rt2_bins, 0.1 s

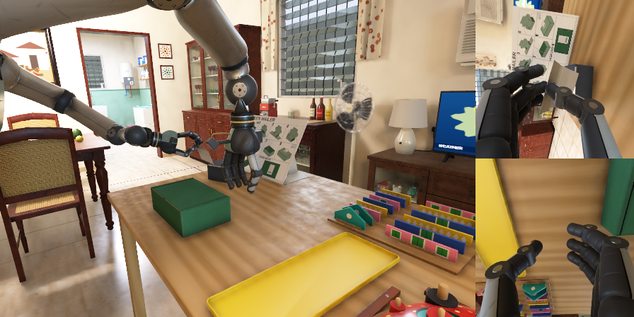R 599 -259 173, 0 0 -100, 0 100 0, 33, tips 0 -27 145, 23 25 146, 0 24 146, -23 25 146. L 688 196 185, 94 -15 -30, -32 -11 -94, 0, tips 0 -4 139, 23 -23 146, 0 -15 144, -23 -23 147. Base. Camera 214 -800 411, 54 80 -25, 82 -57 -4

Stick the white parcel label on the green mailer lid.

0 128 128 128 128 128 128 186 128 128 128 128 128 128 128 128 128 128 128 128 128 128 132 128 129 128 255 128 128 128 128 128 128 128 128 128 128 128 128 128 128 128
